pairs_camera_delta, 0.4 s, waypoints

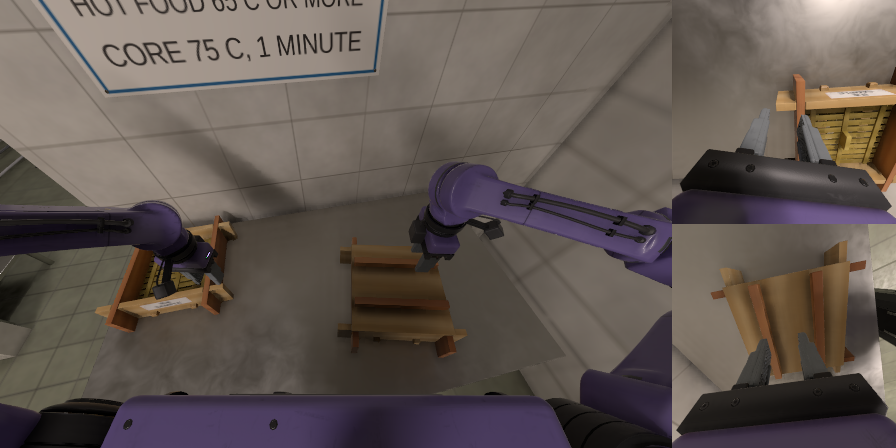R 191 76 507, -1 62 78, -4 78 -62, 40. L -312 130 547, 0 62 78, -100 -3 3, 40. Base. Head 0 52. Camera 1494, 0 -62 -78

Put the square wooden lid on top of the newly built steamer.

R: position x=+12 y=-1 z=-27 rotation rx=+0.3 ry=+0.0 rz=+0.0 | L: position x=-1 y=+0 z=+0 rotation rx=-0.4 ry=-0.1 rz=+0.2 | base forward=+0 left=+0 turn_left=+0.0
